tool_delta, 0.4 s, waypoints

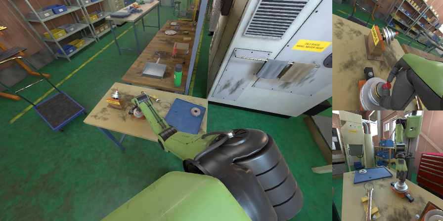R -217 676 514, 0 100 5, -61 -4 79, 8, tips 19 30 107, 18 60 109, 7 45 65, -10 41 59. Base. Head -32 54. Camera 1614, 0 80 59, 100 0 0

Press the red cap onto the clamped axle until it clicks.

R500495487501501501504t499498499i499505499m500500507r500499505 B500500500
